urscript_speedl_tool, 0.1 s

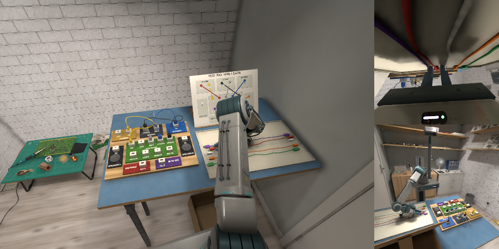R 160 728 611, -80 58 -16, 19 -1 -98, 18. Base. Head -16 43. Camera 1550, 0 68 73, 100 0 0

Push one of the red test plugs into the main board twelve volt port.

speedl(in_tool([-0.011, -0.003, 0.002, -0.08, -0.02, -0.05]), a=5)
rq_move(221)
set_base([0.000, 0.000, 0.00])
set_head([0.00, 0.00])
